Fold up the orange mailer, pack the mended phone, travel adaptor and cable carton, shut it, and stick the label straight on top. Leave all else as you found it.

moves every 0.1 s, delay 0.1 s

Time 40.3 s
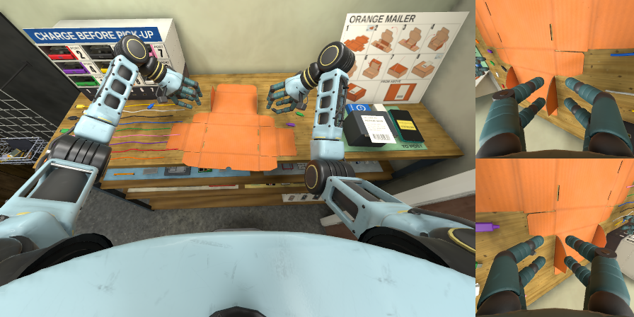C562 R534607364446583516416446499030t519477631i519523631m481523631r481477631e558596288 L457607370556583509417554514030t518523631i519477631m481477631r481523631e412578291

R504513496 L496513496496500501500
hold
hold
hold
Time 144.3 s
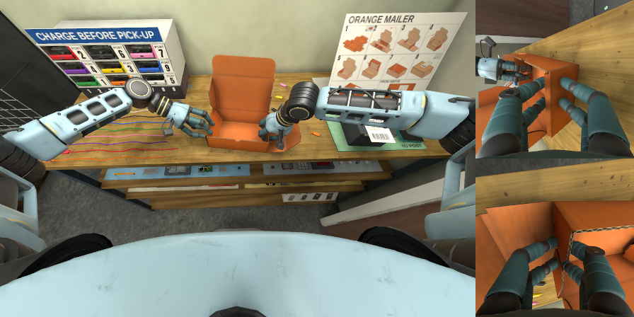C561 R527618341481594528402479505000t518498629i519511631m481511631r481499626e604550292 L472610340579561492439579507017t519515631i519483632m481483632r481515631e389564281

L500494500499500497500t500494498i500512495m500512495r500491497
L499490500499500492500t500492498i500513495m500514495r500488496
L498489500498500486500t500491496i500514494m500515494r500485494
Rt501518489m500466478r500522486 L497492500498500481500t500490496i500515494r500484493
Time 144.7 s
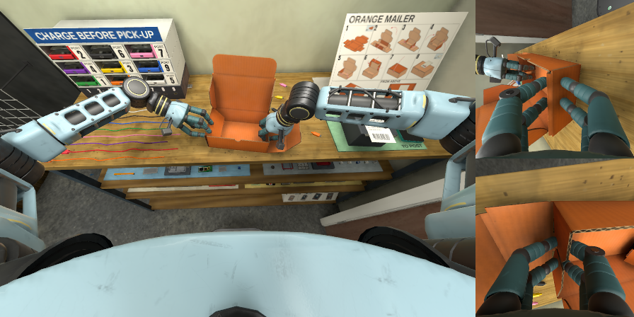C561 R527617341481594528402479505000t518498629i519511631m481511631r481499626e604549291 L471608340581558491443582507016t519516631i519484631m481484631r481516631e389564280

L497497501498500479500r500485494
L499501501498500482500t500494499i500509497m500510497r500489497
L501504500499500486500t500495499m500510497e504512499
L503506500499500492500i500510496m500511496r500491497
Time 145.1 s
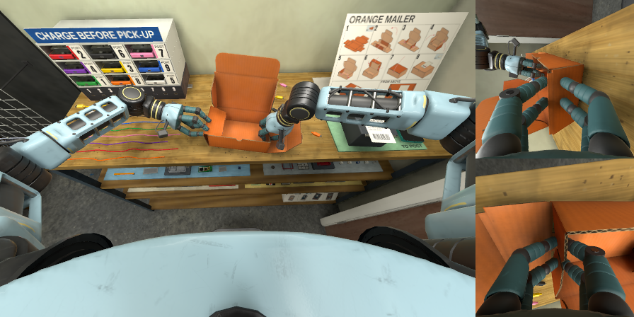C561 R527617341481594528402479505000t518498629i519511631m481511631r481499627e604549291 L470606340591540490461592505016t519516630i519483632m481483632r481516631e389569277

L504506500500500497500
L505507499500500500500
L505506499500500501500
L505505499500500501500
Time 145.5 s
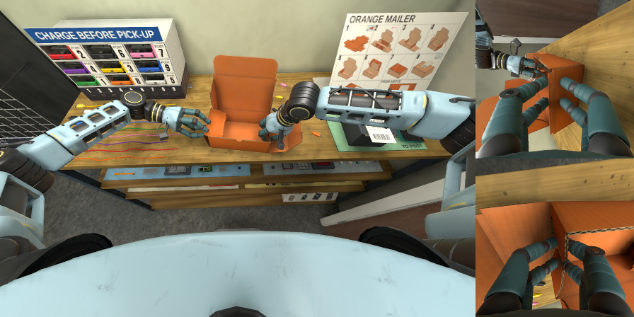C561 R527617341481594528402479506000t518498629i519511631m481511631r481499627e604549291 L470608340592537490464593504016t519515630i519484631m481484632r481516631e390570277

hold
hold
hold
L505504499500500503500
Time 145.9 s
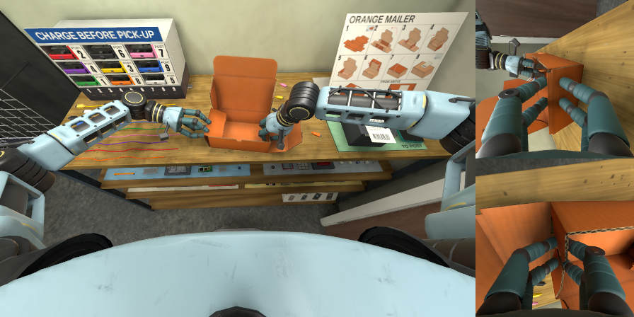C561 R527618341481594528402479506000t518498629i519511631m481511631r481499627e604549291 L470609340592537490463593505016t519514630i519483631m481483632r481515630e390570278

L505506499500500505500i500512496m500512496
L505506499501500505500
hold
hold
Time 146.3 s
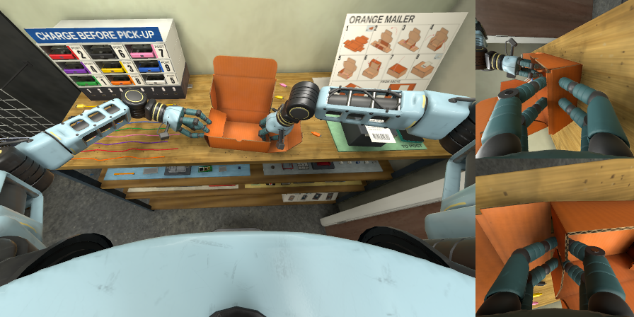C561 R527618341481594528402479506000t518498629i519511631m481511631r481499627e604550292 L470609340591541490459591505015t519513630i519482631m481482632r481514630e390569278

hold
hold
L505507499500500504500
L505508499500500506500i500514495m500514495r500493498
L505508499500500506500t500496499r500491497
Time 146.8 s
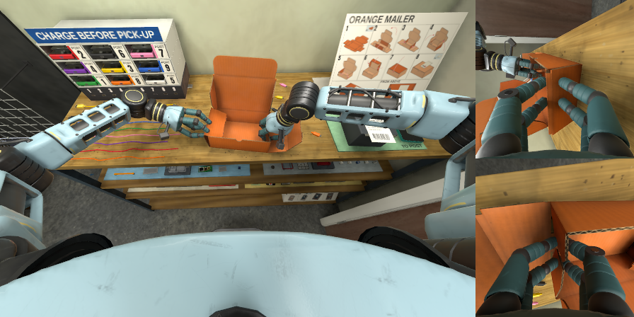C561 R527618341481594528402479506000t518498629i519511631m481511631r481499627e604550292 L470609340590542490458591506015t519513630i519482632m481482632r481514630e390569278

Lt500495499i500516495m500516495r500490497
Lt500495498i500517494m500518493r500489496
Lt500494498i500519494m500519493r500489496
Rm500466479r500523485 Lt500495498i500518494m500518493r500490496
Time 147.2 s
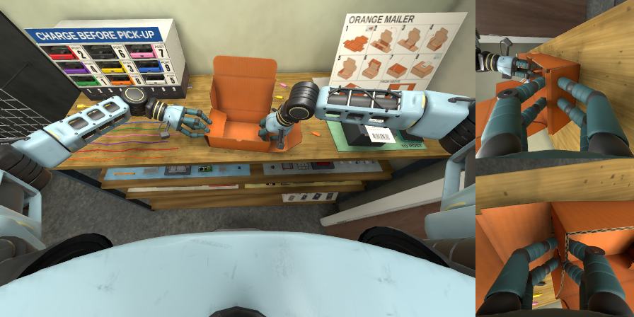C561 R527618342481594528402479506000t517498629i519511631m481511631r481499627e604550292 L470609341588546491455589506014t519511629i519481632m481481632r481512630e390568279

Lt500496499i500517495m500517494
R502507499498499504500 L504504499499500500500r500491497
R503507499496496512500 L502498500499500499500t500497499i500516495r500492497
R504507499494495518500 L501493500499500498500t500491496i500524490m500525490r500484493
R505506499492496520500 L501488500t500490495i500525489m500525489r500482491
R504505499493497516500 L502486499t500492496i500518492m500519492r500485493
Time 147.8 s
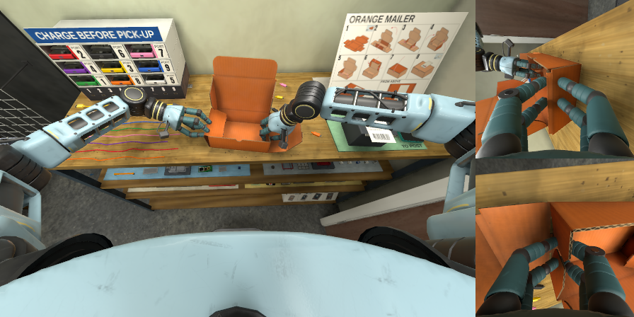C561 R527618341471592525405469503000t517499629i519511632m481511632r481500626e607551288 L470608340589545490456589505013t519512630i519483631m481483632r481512630e389568278

L503487499t500496499i500509497m500510496r500491497
L505491499t500499500i500505498m500506497r500495498
L506495499500500500500
L508497499500500501500
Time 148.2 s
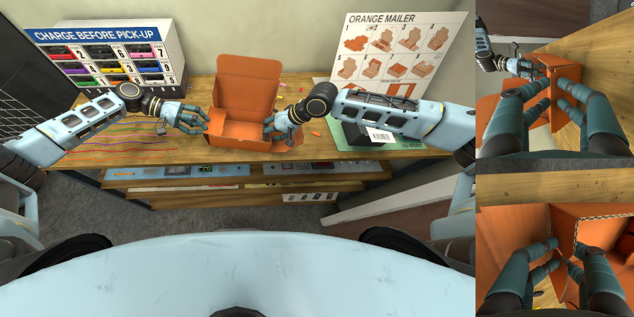C561 R528618341458589519410457503000t517499629i519511632m481512632r481500626e610553285 L470604340589544490456590505009t519511629i519486631m481486631r481512630e388567277

Rt502516490i500466478m500465477 L508496499501500502500
L508495499501500503500
L507494499501500505500i500507497m500507497r500494498
L507497499501500507500m500505499e501491505
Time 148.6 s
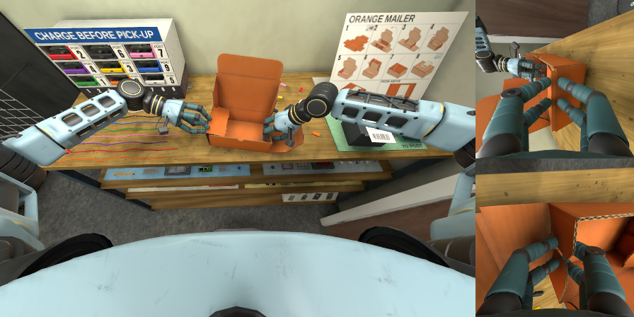C561 R528618341458589519410457503000t518499629i519511632m481512632r481500626e610553285 L472603340588546491454589505007t519511629i519488630m481489629r481511629e388566278

L507502499501500509500i500504499e502490507
L507505499501500508500
hold
Li500503499m500503499r500495499
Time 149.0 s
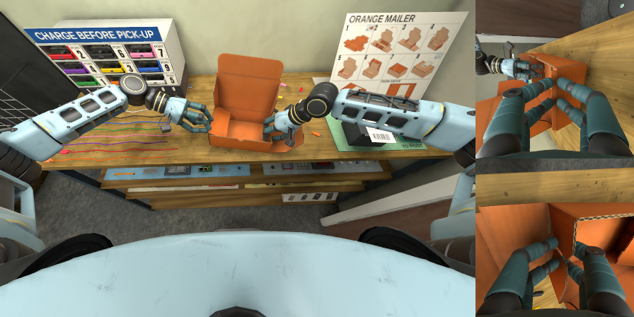C561 R528618341458589520410457503000t518499629i519511632m481512632r481500626e610553285 L474603340584554491446584506004t519511629i519491629m481491629r481511629e389563279

hold
hold
L506503499500500505500
L508506499501500509500
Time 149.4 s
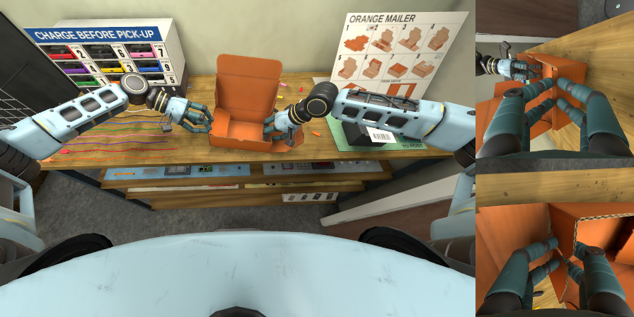C561 R528617341458589520410457503000t518499629i519511632m481512632r481500626e610553285 L474603340583556492445583506003t519511629i519492629m481492629r481511630e389562280

L509505499501501509500
hold
hold
Lt500498500
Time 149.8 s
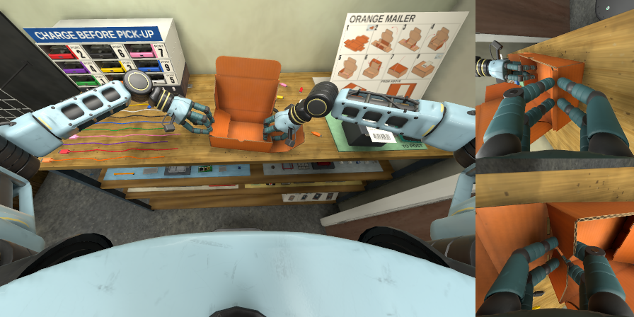C561 R528618341459589520410457503000t518499629i519511632m481512632r481500626e610552285 L475604340578563492438578507003t519511629i519492629m481492629r481512630e390561281

hold
Rt501516491m500464476
L507503499500500502500
L509505499500500505500
L510506499501500506500
